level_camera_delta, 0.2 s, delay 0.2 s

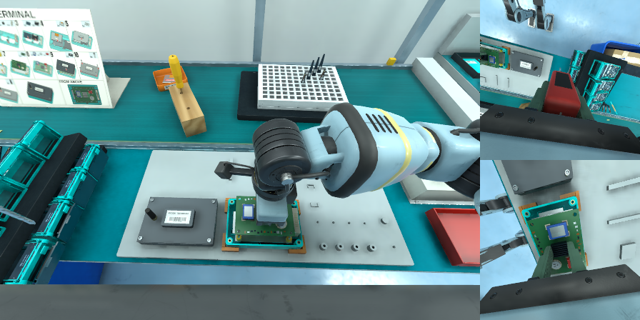R 52 436 174, -1 100 0, 3 1 100, 29. L -321 157 111, 1 100 -1, -100 1 0, 42. Base. Head 0 54. Camera 517, 0 81 58, 100 0 0

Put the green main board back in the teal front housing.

R501507496500500500490 L500499500500500500491 B500500500
